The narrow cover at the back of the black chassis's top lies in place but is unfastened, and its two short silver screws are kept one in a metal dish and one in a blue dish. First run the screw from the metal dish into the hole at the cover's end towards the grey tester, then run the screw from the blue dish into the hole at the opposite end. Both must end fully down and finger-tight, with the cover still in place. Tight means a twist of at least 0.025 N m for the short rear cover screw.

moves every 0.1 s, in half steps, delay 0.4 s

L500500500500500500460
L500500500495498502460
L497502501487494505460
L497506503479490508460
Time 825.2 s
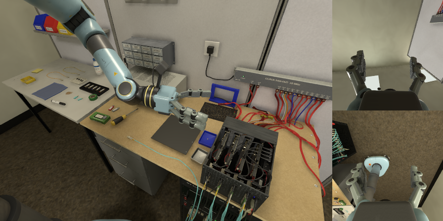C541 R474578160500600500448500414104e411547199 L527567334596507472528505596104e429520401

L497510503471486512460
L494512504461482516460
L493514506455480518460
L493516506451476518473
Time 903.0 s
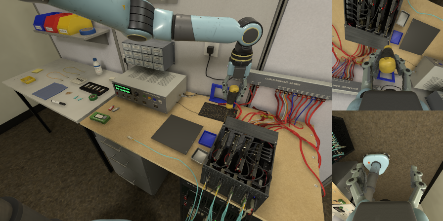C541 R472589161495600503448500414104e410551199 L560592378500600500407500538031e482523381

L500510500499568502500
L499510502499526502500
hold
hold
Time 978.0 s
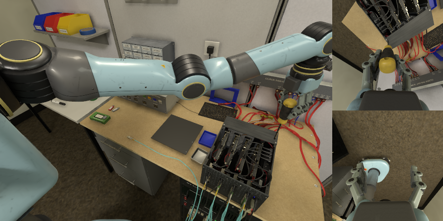C541 R473642161495600503448499414104e410604199 L599590352511599501466502594031e515550344

L497498503488388503500
L496498500488386503500
L497500497490386504500
L497500497490386504500
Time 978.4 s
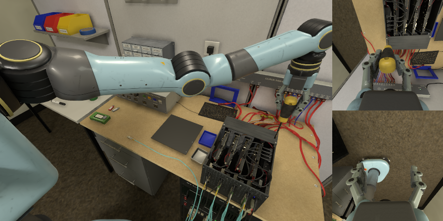C541 R473642162495600503448499414104e410604199 L598590354511599498417510554031e515548346

L499498493491386505500
L498498490492386503500
L496498490493386501500
L498500490493386501500
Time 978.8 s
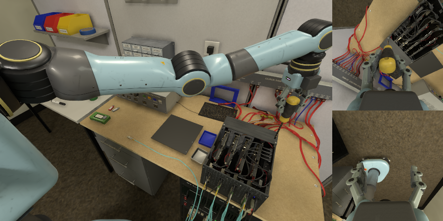C541 R473642161495600502448499414104e410604199 L598590354510600499404509473031e515548345

L500500489493386501500
L502498486496386500500
L502496486496386498500
L499498487495386496500
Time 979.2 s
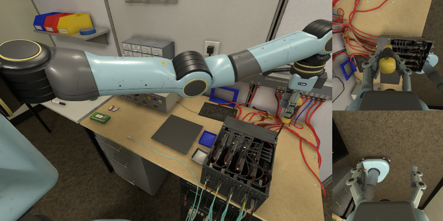C541 R473642161495600503448499414104e410604199 L598590352508600501457505410031e515547343

L500498489493386495500
L502500490493386495500
L501498494492386494500
L502498496492394494500
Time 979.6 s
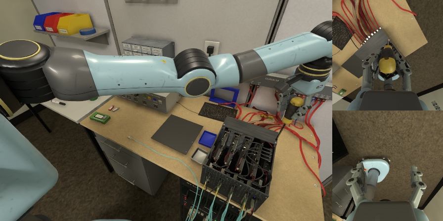C541 R473642161495600503448499414104e410604199 L598590349506600504539501408031e516545340

L501500498495432496500
hold
L500498500500496500500
hold
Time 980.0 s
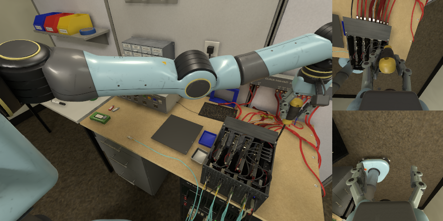C541 R473642161495600503448499414104e410604199 L598590347506600505595496468031e516545339

hold
L497498501
R500506500
R500516500e500516500 Le503506499
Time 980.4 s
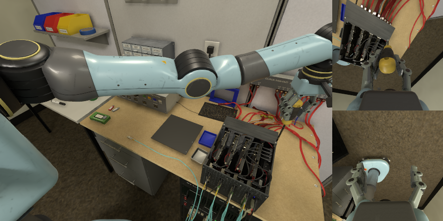C541 R473642161495600503448499414104e410604199 L599590347506600504599494488031e517545338

R497524501e497520501 L498496499e503506497
R497530501e500536500 Le505518498
R498532499e503544499 Le507526499
R501526498e503540497 L499498502e505522498
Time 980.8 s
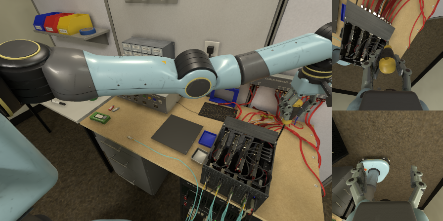C541 R473643161495600502448499414104e410604199 L599590347506600505599494487031e517545338

R500520500e503532499 Le503516497
R500514500e503518499
L498498499
hold
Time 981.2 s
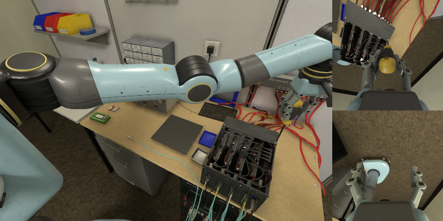C541 R473649161495600503448499414104e410611199 L599590347506600504599495487031e517548338

hold
hold
L502504501500498500500
L504510502
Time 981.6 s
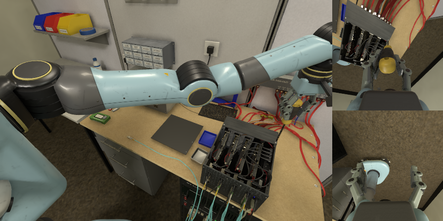C541 R473652161495600502448499414104e410615199 L599590347506600505599494487031e518551338

L502510501
L500506500
L500508500
L500510500
L502512501499500502500
